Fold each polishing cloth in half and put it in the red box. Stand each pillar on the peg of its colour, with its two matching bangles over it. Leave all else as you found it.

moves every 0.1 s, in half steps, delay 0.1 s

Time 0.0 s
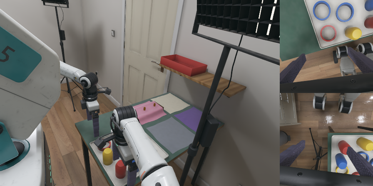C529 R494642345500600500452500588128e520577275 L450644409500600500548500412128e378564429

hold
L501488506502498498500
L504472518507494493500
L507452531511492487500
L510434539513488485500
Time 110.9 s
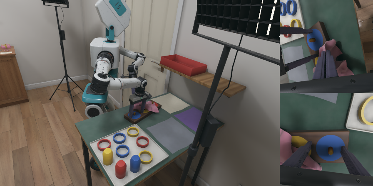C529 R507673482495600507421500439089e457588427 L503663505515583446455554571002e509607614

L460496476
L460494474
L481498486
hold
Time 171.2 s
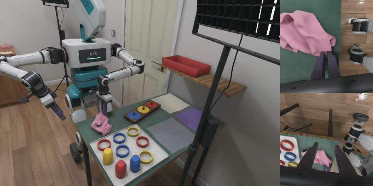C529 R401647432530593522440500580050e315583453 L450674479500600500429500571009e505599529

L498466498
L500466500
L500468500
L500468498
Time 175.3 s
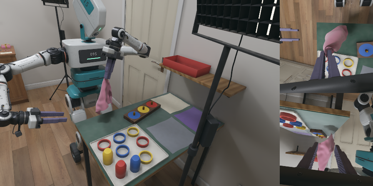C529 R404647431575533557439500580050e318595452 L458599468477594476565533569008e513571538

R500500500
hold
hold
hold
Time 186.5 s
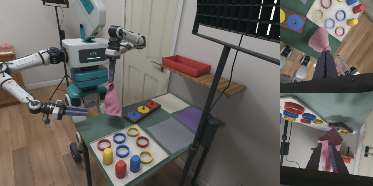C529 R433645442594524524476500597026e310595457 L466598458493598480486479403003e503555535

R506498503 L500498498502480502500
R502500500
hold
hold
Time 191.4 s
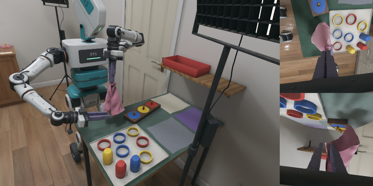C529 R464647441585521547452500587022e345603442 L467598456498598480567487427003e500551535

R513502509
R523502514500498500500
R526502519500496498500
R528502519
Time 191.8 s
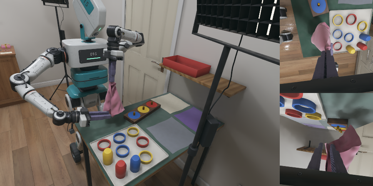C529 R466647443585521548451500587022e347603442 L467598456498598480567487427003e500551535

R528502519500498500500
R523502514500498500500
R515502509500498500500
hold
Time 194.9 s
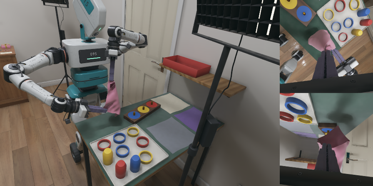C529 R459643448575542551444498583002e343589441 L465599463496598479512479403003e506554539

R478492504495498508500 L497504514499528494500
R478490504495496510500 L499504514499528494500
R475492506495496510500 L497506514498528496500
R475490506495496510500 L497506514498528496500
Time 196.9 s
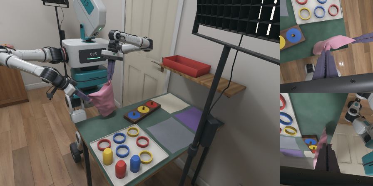C529 R431630457550574546438493578002e327569448 L459607481491597476418479447003e518562548

R477486514495496510500 L492512521497528494500
R479486514495498510500 L492514521497528494500
R479488514495498510500 L490514519497528494500
R478488516495496510500 L490514519497526494500e507504509
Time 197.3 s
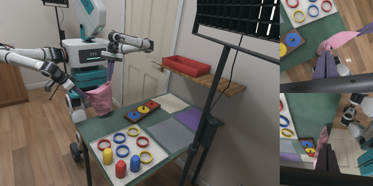C529 R426627460544579543437492578002e324567450 L457610486490596475407482467003e519564549

R479486514495496510500 L490516521497526494500e507504509
R478486516497498510500 L490516521497528494500e507510507
R478488516495498510500 L488516521497528494500e507510507
R478488516495496510500 L488516519497528494500
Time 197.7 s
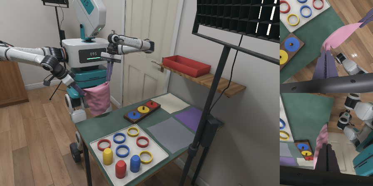C529 R421624463537583541437490577002e323564452 L455613490489596474402486487003e521566551

R478486516495498510500 L490516519499528494500
R478486516495498510500 L490516519499528494500
R478486516495496510500 L490516521497526494500
R480488516497496510500 L490514519496526496500
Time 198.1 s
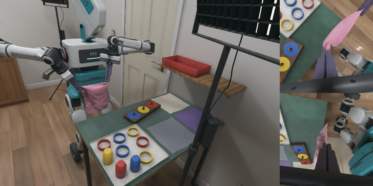C529 R415621467529588538436489576002e321561454 L452617495489596474401491511003e522569552

R485490513497498508500 L493512515496522496500
R489492507497500506500 L495508512498514496500
R494496503 L497504506500506498500
L498502502500502500500
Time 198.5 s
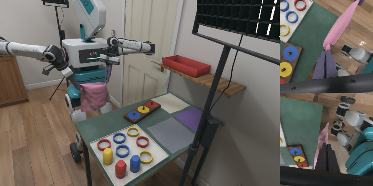C529 R413619469525590536436488576002e321560454 L451619498488596474403494523003e523570553

hold
hold
hold
hold
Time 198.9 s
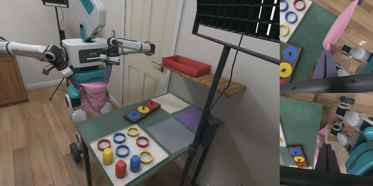C529 R413619469525590536436488576002e321560454 L451619498488596474403494523003e523570553

hold
hold
hold
hold
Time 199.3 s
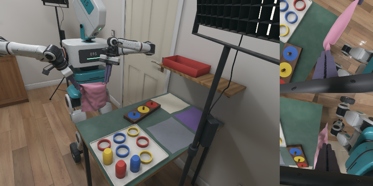C529 R413619469525590536436488576002e321560454 L451619498488596474403494523003e523570553

hold
hold
hold
hold
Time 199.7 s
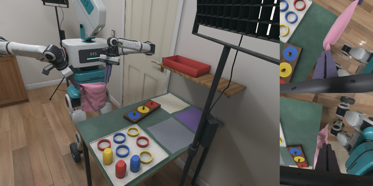C529 R413619469525590536436488576002e321560454 L451619498488596474403494523003e523570553

hold
hold
hold
hold
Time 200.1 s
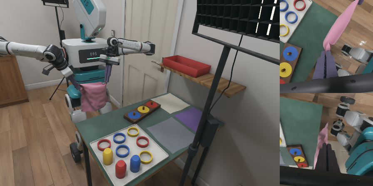C529 R413619469525590536436488576002e321560454 L451619498488596474403494523003e523570553

hold
hold
hold
hold
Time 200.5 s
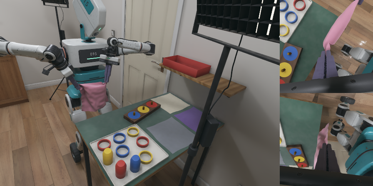C529 R413619469525590536436488576002e321560454 L451619498488596474403494523003e523570553

hold
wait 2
R493506505 L495508506
R487514513 L489516511
R481526514 L484526517
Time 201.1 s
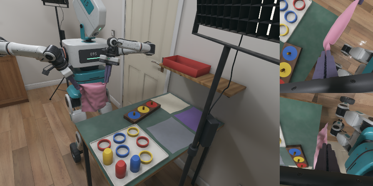C529 R412620470525590536436488576002e321560454 L451621499488596474403494523003e523570553

R481534514 L484536517
R487542509e488528499 L489544511500502500500
R494544503 L493546505502502500500
R498546502 L498546502
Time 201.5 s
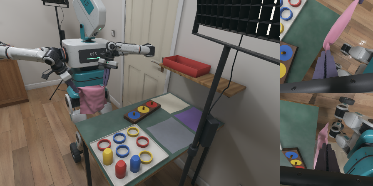C529 R409628472525590536436487576002e317566455 L448629501487596474403494524003e523573552

R498546500 L500546500502502502500
R498548500e505526492 L502548498
R500548498 L502548498
R502546496 L502546496502502500500e504520502
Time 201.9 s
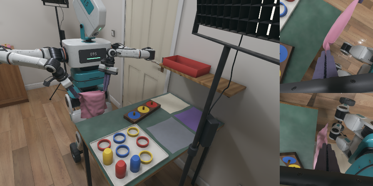C529 R409640472525590536436487576002e317571453 L448641501486596475403493524003e524581551

R503546494 L503544494
R505544490 L507544491
R509544485 L509544489502502502500
R512542483e521512486 L513542485
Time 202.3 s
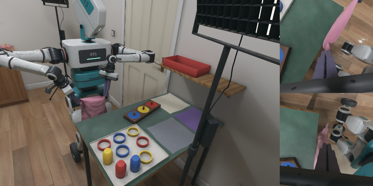C529 R409649471525590537436487576002e318573452 L449649500486596476404492526003e524585551

R512542481e521516486 L514540481
R512540481 L514540481502500500500
R514540481500500500500 L512540481
R516540481 L514540481500502500500
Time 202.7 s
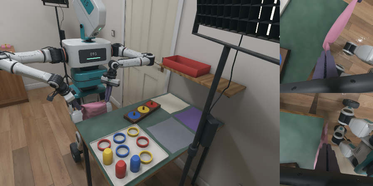C529 R412658467525590537436487576002e323576449 L451658496484596478404490526003e525590552

R516538479 L516538479500502502500
R516534475 L518534476
R519530472 L521532474502500500500
R523526470 L523526470502502500500
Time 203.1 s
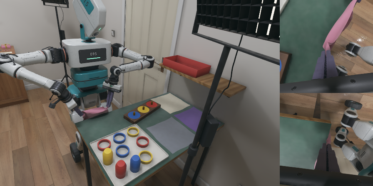C529 R416667461525590537436487575002e331578445 L456668490483596479404489527003e524596552

R525522468 L523522466502502502500
R525520466 L523520466
R525520466 L525518466500502500500
R525518464 L527516464502502500500
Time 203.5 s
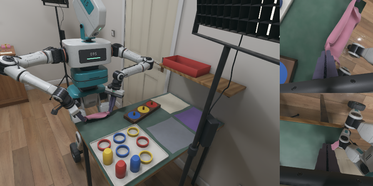C529 R421671455525590537436487575002e336580443 L460672484482596481405488528003e523598552

R525514464 L527514464
R525512464 L525512464e493498487
R527510464 L527508464500502500500
R528508462 L528506462
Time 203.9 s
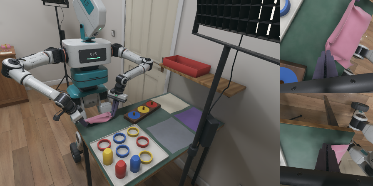C529 R427674447525590537436487575002e344582441 L466675476482597482405487529003e522599549

R528506462 L528506462500500502500
R528506462 L528506462
R528506462498500500500 L528506462500500500500
R526506462 L528506462
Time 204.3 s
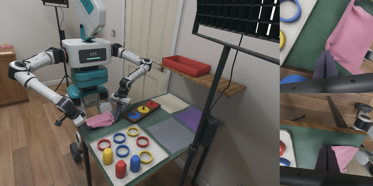C529 R433676438525590537436487575002e352585440 L472676468480596483405486529003e519600546

R528506462 L530506463500502500500
R529506465 L528506462
R527506464 L527506464500500500500
R521506472 L523504472
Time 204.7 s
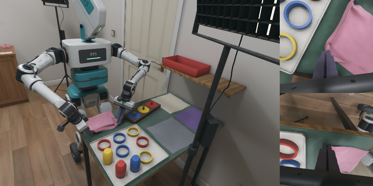C529 R439677430525590537436487575002e360588439 L478677459479597484406485531003e516601541

R514504481 L514504481500500500500
R507502491 L507502489
R502500496 L502502496
hold
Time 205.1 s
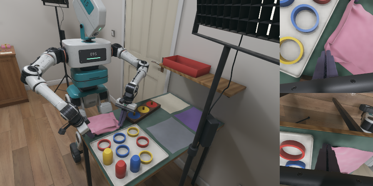C529 R442678427525590536436487575002e366590440 L481678456479596484406485530003e513602538

hold
hold
R504502496 L508504499
R509504493 L514506497
R511506491 L516506496502500500500
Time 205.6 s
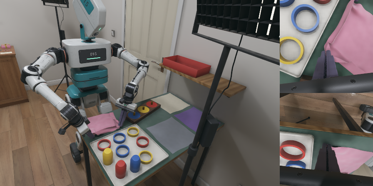C529 R442678426525590536436487576002e366590440 L481678456479597484406485530003e513602539

R511504491 L514506497
R507502495 L508504499500500498500
hold
hold
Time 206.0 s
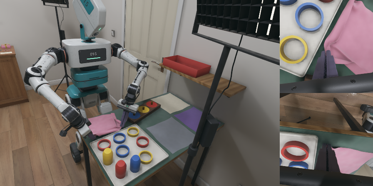C529 R444679425525590536436487575002e370591440 L484679455479597485406485531003e513602538

hold
R500500500500500500522 L502502500500500500521
hold
hold
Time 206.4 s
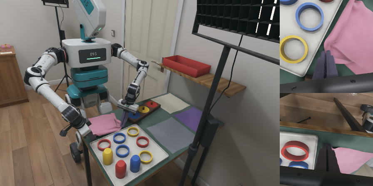C529 R444679425525590536436487576006e369591440 L484679455479597484406485530003e513602538

hold
hold
R502500500
hold
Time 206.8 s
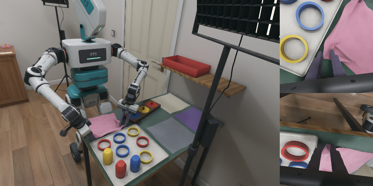C529 R444679425525590536436487576024e370591440 L484679455480597485406485530024e513602538

hold
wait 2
R496490496 L502490500500502500500e502486498
R493480493 L506478503500504498500
R489466491 L508464505500506496500
